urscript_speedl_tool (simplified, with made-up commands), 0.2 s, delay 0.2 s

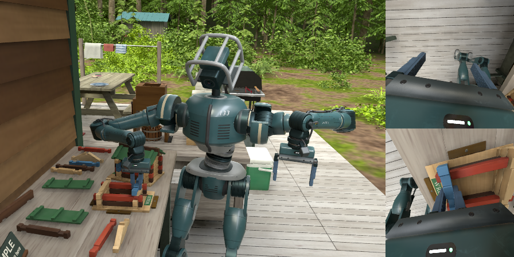R -210 634 1250, 0 100 2, -100 0 3, 18. L 364 484 1048, 0 100 0, -96 0 28, 110. Base. Camera 722, 1 29 96, 100 -4 0

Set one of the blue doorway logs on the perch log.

right: speedl(in_tool([-0.007, -0.001, 0.024, 0.04, 0.04, 0.00]), a=5)
right: rq_move(254)
left: speedl(in_tool([0.000, 0.000, 0.000, 0.00, 0.00, 0.00]), a=5)
left: rq_move(0)
set_base([0.000, 0.000, 0.00])
